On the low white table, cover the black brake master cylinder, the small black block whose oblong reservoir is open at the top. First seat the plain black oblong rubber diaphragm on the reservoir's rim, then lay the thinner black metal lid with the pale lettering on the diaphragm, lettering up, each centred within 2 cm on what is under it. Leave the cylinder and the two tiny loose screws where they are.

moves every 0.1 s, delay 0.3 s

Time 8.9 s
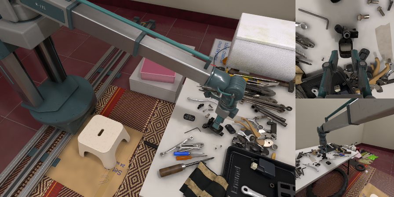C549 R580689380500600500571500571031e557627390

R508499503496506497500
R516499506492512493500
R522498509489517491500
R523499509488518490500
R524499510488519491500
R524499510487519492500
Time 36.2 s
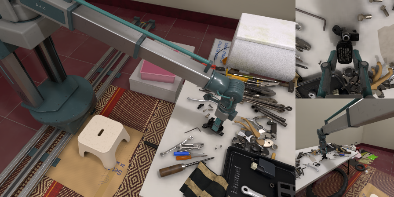C549 R580694380500600500570500571035e558631390

hold
R500495500500500500507
R500487500
R498474501500500500529
R495462502
R489454505500500500540
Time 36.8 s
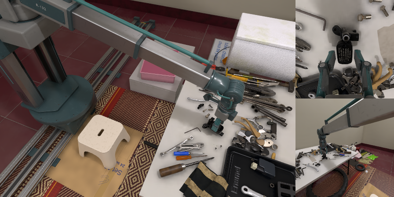C549 R580694380500600501570500571043e558631390

R482452507500500500533
R479456509
R479465509
R485476507
R491487504
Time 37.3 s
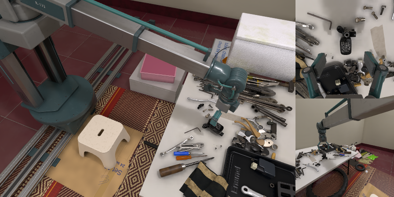C549 R577678382500600501570500571090e555617391

R497495501
hold
hold
hold
hold
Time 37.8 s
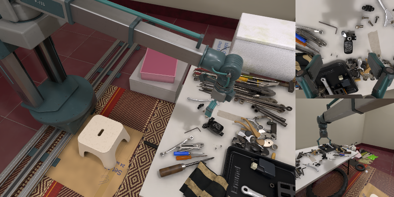C549 R571668384500600501570500571096e548608394

hold
hold
hold
hold
hold
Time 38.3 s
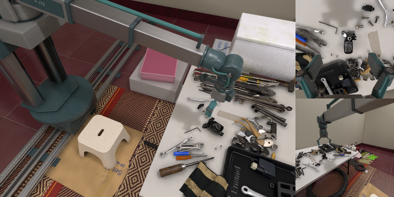C549 R571668384500600501570500571096e549608394

hold
hold
hold
hold
hold
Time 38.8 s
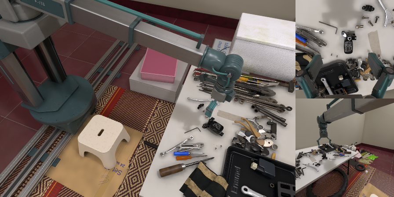C549 R571668384500600501570500571096e549608394

done
